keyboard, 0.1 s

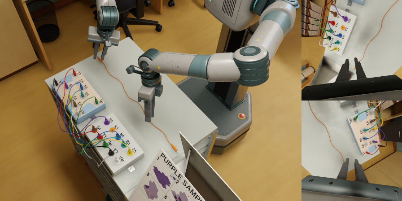R -234 1087 974, -28 96 6, -96 -27 -5, 22. L -5 1088 658, -2 96 -29, 34 28 90, 22. Base. Camera 1241, 0 83 56, 100 0 0

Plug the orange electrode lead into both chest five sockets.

R> d2 f5 w6 i4 q2 L> d6 f4 s1 k1 e2 l4
